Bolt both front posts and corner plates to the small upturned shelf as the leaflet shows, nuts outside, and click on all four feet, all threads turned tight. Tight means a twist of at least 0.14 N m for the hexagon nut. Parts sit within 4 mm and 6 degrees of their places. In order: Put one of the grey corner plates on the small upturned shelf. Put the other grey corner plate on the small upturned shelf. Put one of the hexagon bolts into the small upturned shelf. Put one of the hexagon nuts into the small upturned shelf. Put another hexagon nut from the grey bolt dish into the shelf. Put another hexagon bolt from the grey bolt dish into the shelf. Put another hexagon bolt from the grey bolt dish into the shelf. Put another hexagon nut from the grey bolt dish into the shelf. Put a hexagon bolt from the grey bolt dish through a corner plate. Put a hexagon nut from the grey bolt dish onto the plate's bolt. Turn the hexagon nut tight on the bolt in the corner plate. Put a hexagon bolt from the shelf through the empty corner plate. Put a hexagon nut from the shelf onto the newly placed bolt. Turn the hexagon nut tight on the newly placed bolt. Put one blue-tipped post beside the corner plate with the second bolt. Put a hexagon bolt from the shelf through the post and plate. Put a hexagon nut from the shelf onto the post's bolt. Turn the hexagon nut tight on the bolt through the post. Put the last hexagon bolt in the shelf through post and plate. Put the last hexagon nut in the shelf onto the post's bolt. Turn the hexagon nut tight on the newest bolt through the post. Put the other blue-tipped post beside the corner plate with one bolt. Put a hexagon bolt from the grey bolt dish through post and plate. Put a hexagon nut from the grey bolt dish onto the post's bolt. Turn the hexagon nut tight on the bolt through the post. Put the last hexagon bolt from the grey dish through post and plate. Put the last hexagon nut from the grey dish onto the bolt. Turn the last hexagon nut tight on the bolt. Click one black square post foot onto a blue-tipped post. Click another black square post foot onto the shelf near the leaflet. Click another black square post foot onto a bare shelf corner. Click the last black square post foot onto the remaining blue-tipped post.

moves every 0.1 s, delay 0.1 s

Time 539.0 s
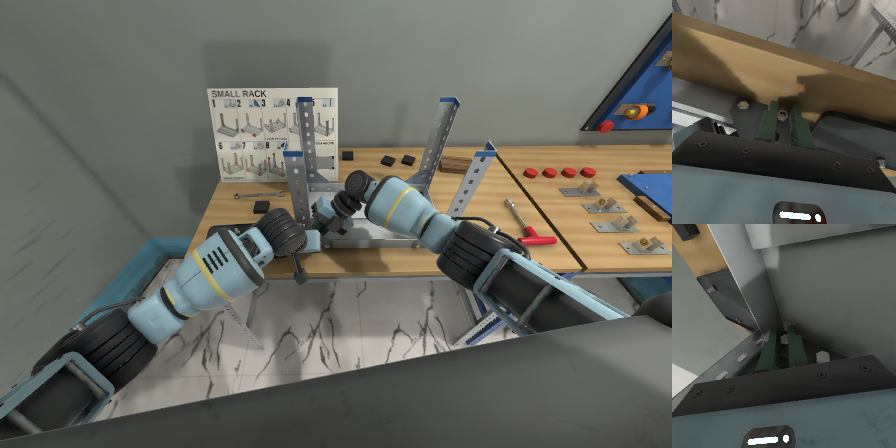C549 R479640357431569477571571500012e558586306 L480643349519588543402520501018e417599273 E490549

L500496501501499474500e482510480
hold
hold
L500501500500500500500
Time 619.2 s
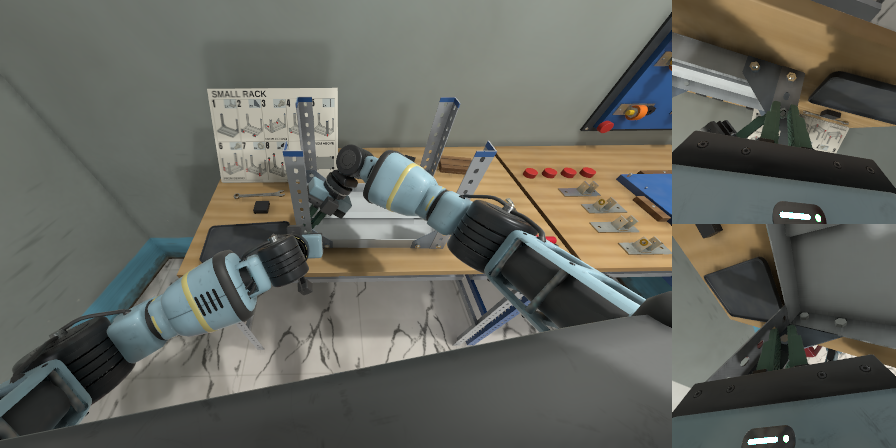C549 R478626357440577478579561500012e561579310 L480629350504565576400505500012e411599270 E490549

hold
L500500500500500500500
L500500498e498498501
L500500497
L500500496
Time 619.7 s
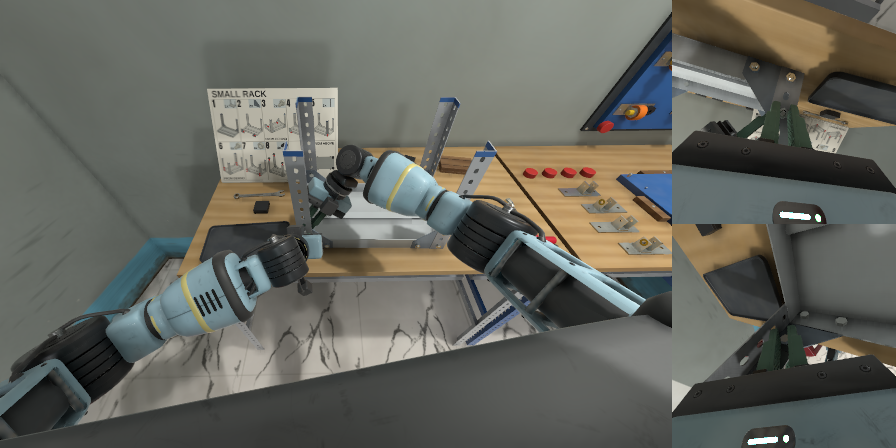C549 R478626356440577477579561500012e561579310 L480629349504565576400505500012e410598270 E490549

hold
hold
L500500498
L500500500500500500510
L500500500500500500506
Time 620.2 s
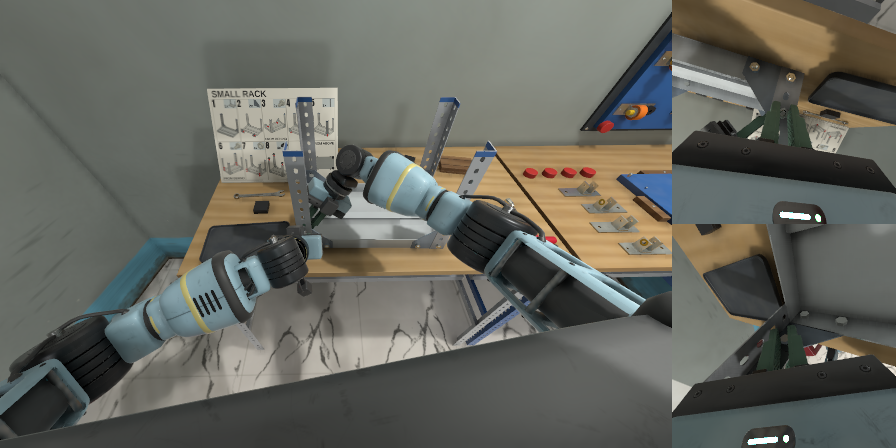C549 R478626356440577477579561500012e561579310 L480629349504565576400505500012e410598270 E490549

hold
hold
L500500500498500500500
L500501500492501500500
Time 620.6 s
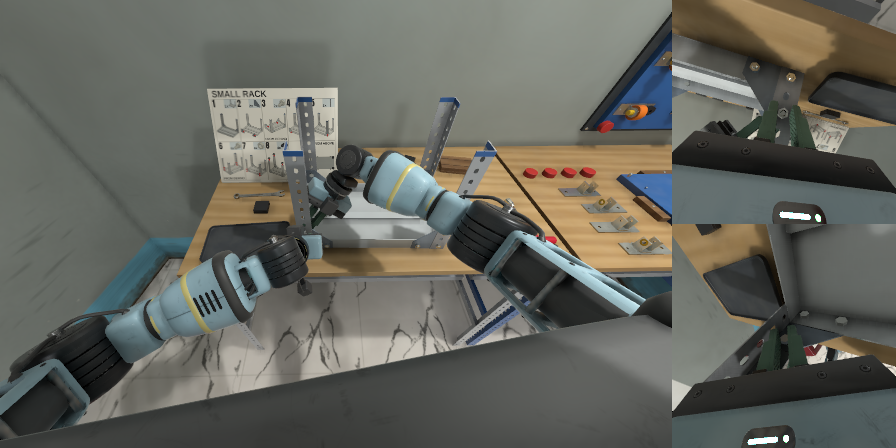C549 R478626356440577477579561500012e561579310 L480629349504565576400505500018e410598270 E490549

L500501500486501500500
L500501499483501500500
L500501498482501500500
L500501498482501500500
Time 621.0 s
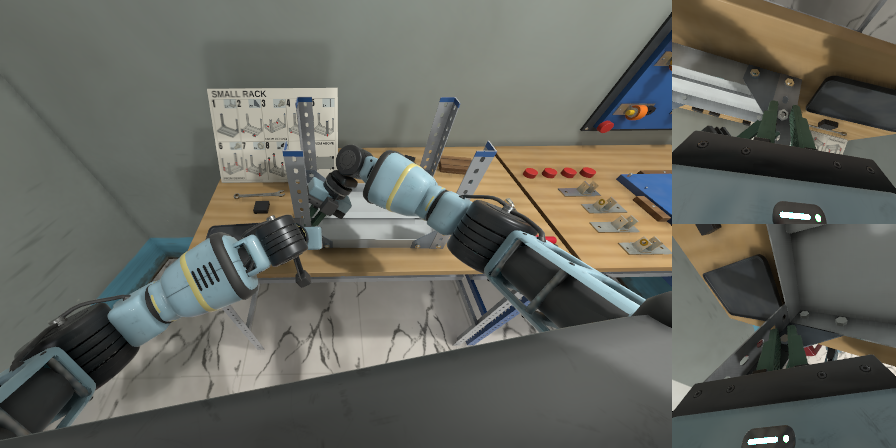C549 R478626356440577477579561500012e561579310 L480629349504579561400505500018e412595274 E490549

L500501498483501500500
L500500498489501500500
hold
hold
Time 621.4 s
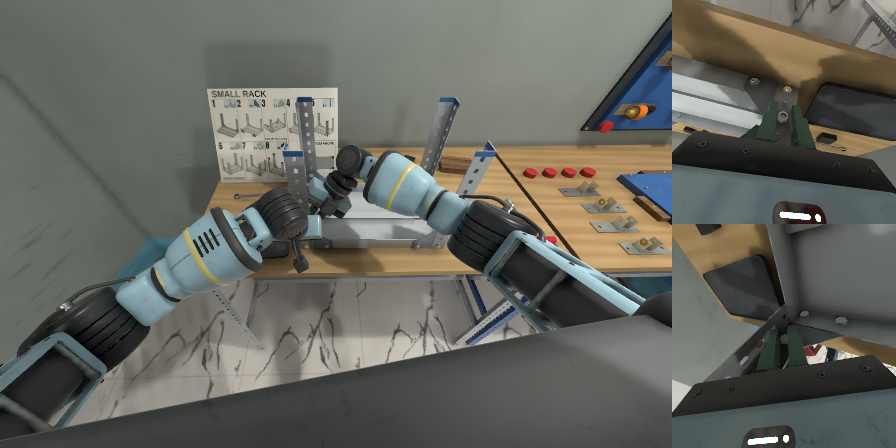C549 R478626356440577477579561500012e561579310 L479629348505590544400505501018e416591278 E490549

hold
L500500501
L500500503500500501482
L499500502500500509500e508492508
L499501500500500517500
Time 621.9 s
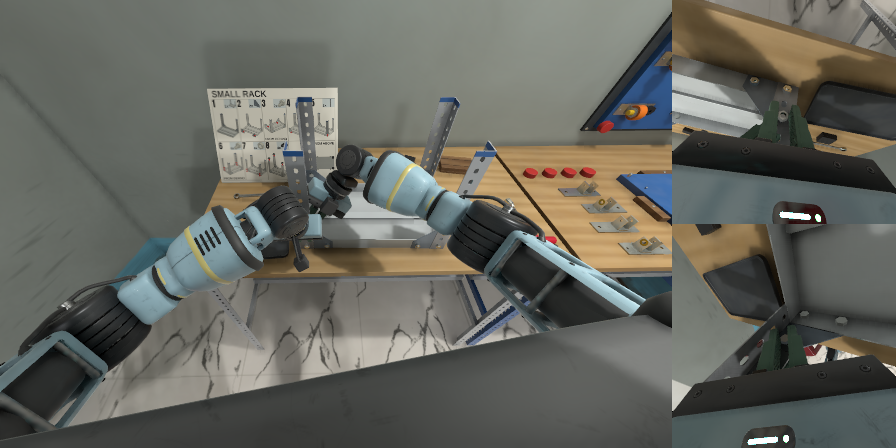C549 R478626356441577477579561500012e561579310 L479629349503590544400503501013e416591279 E490549

L499501500500500523500
L499501500500501525500
R499500499500500501500 L499500500500501516500
L500500500500500503510
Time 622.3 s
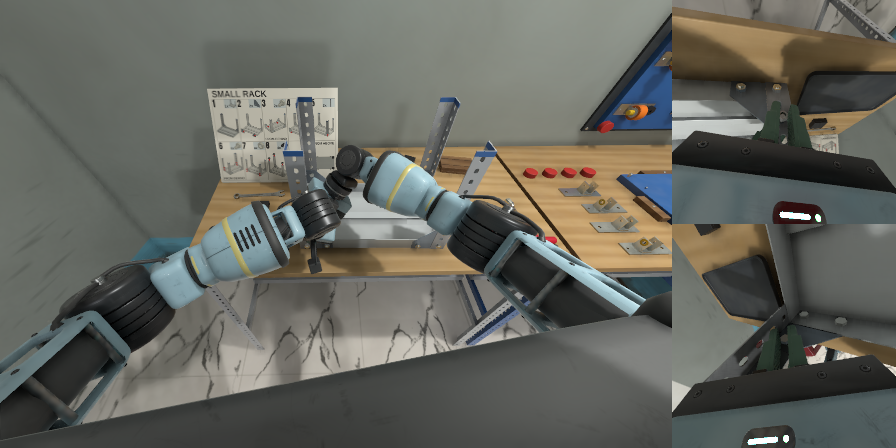C549 R478626356441577477579561500012e561579310 L479629349474586544404471501012e426586284 E490549

L501501500500500484506
L502501500500500467500e461516481
L502500500500500453500
L503498500500501446500
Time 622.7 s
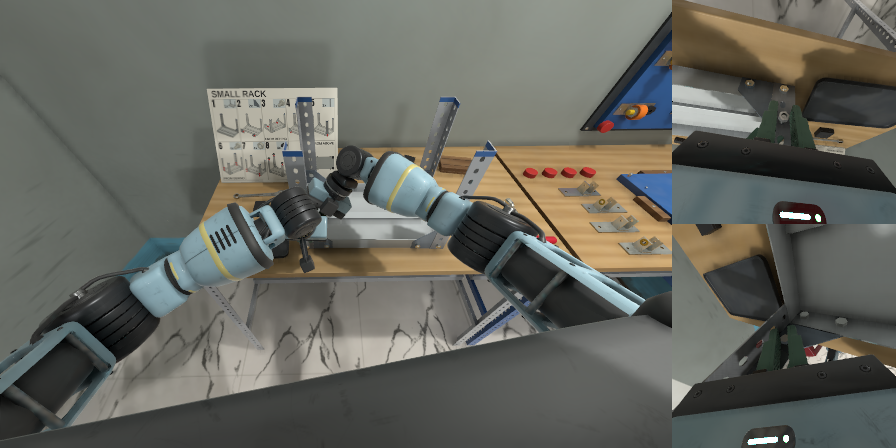C549 R478626356440577477579562500012e561579309 L480630349502590544400501501018e420589281 E490549

L502497500500500449500
L501496501501500457500e475524463
L500497501501500474500
L499498500501499490500
